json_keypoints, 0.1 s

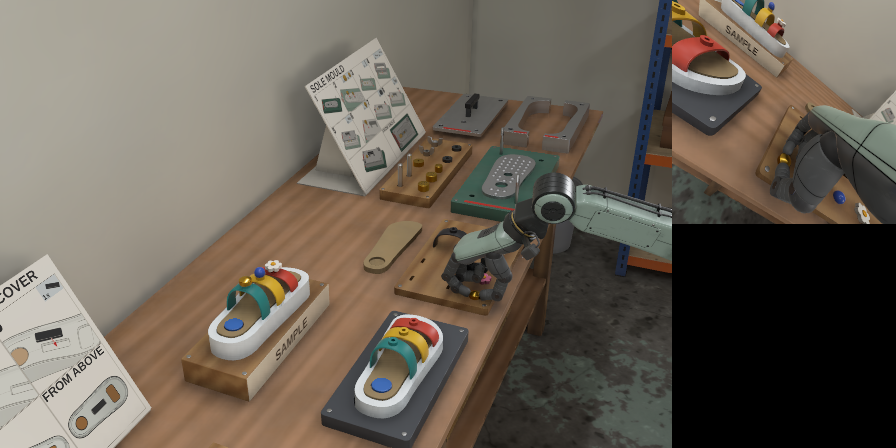R 482 203 14, 1 0 -100, 97 23 0, 7, tips 23 37 128, 24 73 130, 8 53 81, -14 49 72. Base. Camera -125 1301 879, 57 -66 -49, -77 -64 -4
{"arm": {"points": [481.5, 203.0, 133.6, 468.9, 199.8, 13.5, 495.2, 206.1, 13.7], "thumb": [22.5, 36.7, 128.4], "index": [23.9, 72.8, 130.2], "middle": [8.1, 52.9, 80.7], "ring": [-13.7, 49.3, 71.7]}, "base": [0.0, 0.0, 0.000]}

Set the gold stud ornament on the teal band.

{"arm": {"points": [481.5, 203.0, 136.5, 470.6, 200.2, 16.5, 493.7, 205.7, 16.6], "thumb": [22.5, 37.9, 128.2], "index": [24.0, 70.1, 129.6], "middle": [8.1, 53.1, 80.4], "ring": [-13.7, 49.4, 71.4]}, "base": [-0.1, 0.0, 0.000]}
